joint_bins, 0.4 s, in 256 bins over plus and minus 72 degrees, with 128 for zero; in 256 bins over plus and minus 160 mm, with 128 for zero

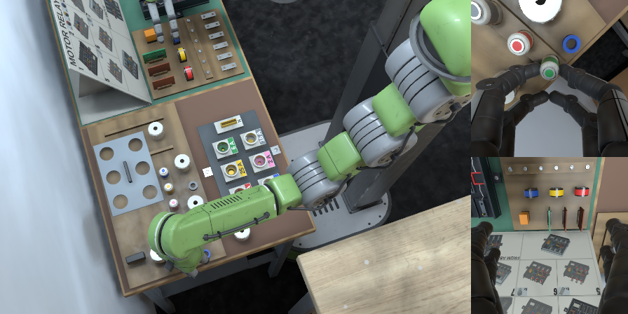R joints 22 -33 89 61 113 156 1, 415 -330 208, 0 0 -100, 0 100 0, 126, tips 18 -74 147, 18 74 147, -18 74 147, -18 -74 147. L joints 5 17 9 78 133 130 78, 539 236 53, 0 0 -100, -64 77 0, 17, tips 18 16 147, 18 -17 147, -18 -8 144, -18 7 144. Torso joints 779. Base. Camera 513 488 1261, -13 -35 -93, -94 33 1

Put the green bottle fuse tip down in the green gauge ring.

128 128 128 128 128 128 128 255 128 128 128 128 128 128 128 128 128 128 128 128 125 120 145 134 104 160 107 5 128 128 128 128 128 128 128 128 128 128 128 128 128 128 128 128
